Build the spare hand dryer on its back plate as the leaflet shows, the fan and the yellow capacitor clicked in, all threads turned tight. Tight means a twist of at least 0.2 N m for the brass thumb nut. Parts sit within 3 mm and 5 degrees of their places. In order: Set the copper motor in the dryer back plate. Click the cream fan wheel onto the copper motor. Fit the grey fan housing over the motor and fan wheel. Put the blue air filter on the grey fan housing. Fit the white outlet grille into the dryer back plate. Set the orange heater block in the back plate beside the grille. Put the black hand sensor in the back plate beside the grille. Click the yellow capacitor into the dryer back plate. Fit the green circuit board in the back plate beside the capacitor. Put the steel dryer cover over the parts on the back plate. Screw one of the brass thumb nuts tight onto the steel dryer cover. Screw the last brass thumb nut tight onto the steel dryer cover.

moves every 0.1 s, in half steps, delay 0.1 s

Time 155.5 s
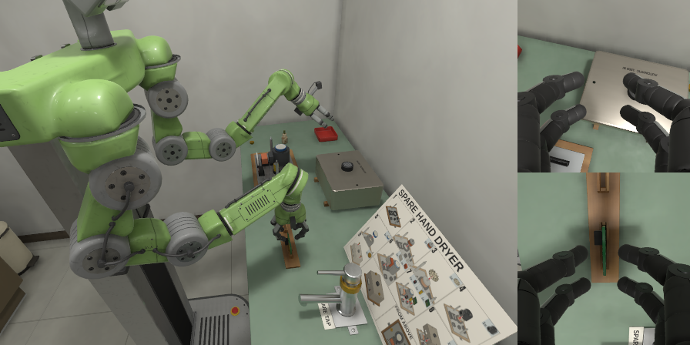C535 R511673410499599513600500508028t519478646i518522647m482522646r482478646e447619363 L557619507568571521529500404036t519526647i518474647m482474646r482526647e455616467

R497524508480500498500
R498528506488500499500
R498530502494500498500
R498528500
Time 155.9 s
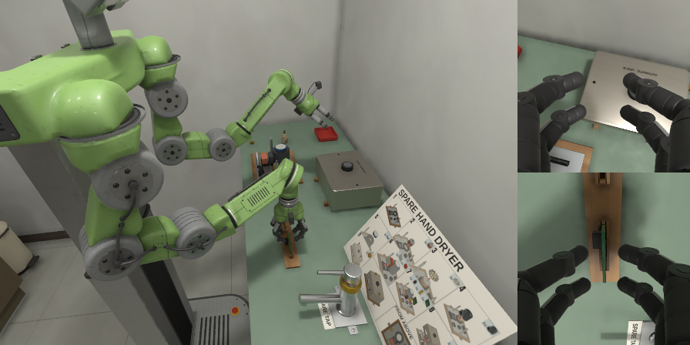C535 R511677412500600501600500509028t519478646i518522647m482522646r482478646e449619366 L557619507568571521529500404036t519526647i518474647m482474646r482526647e455616467

R498522498
R498518498
R498514498
hold
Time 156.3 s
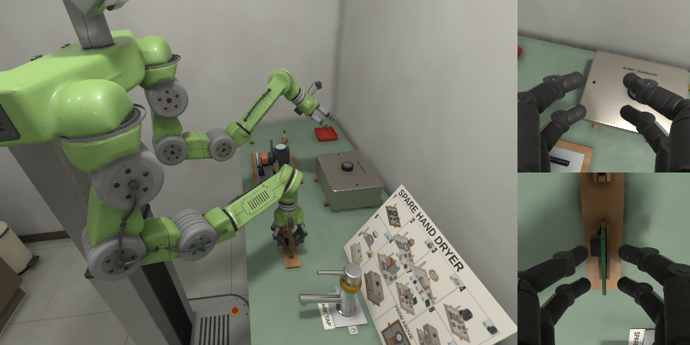C535 R511683412500600500600500508028t519478646i518522647m482522646r482478646e449621366 L557619507568571521529500404036t519526647i518474647m482474646r482526647e455616467

hold
R498500498
hold
Rt500502500i500497500m500498500r500502500
Rt500504500i500495500m500496500r500505500
Rt500504500i500495500
